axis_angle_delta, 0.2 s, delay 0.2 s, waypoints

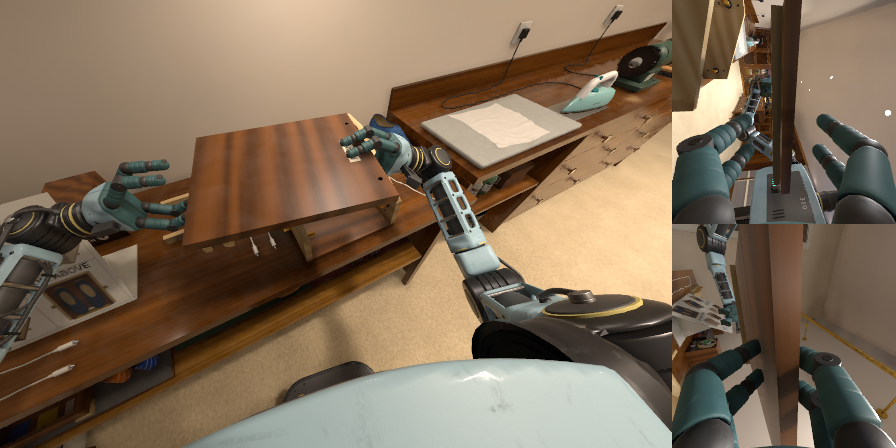R 468 -151 342, 0 92 39, 1 -39 92, 10, tips 18 -29 128, 19 -2 130, -19 -2 130, -19 -28 129. L 471 162 315, -1 -99 14, 1 14 99, 66, tips 19 41 131, 19 -41 131, -19 -42 131, -19 41 131. Base. Camera 126 -21 591, 58 -17 -80, -29 -96 0

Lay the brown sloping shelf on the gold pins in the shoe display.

right position: 0.4 -2.2 5.0; rotation: 0.62 -0.09 -0.78 6.6; gripper: 0.0; thumb: 0.0 2.4 -0.6; index: 0.0 -3.9 -5.3; middle: 0.0 -4.0 -5.4; ring: 0.0 4.2 -1.9
left position: -1.2 9.8 -4.0; rotation: 0.75 0.66 -0.01 22.6; gripper: 6.6; thumb: 0.0 0.0 0.0; index: 0.0 0.0 0.0; middle: 0.0 0.0 0.0; ring: 0.0 -0.1 0.0
base: 0.0 0.0 -0.1
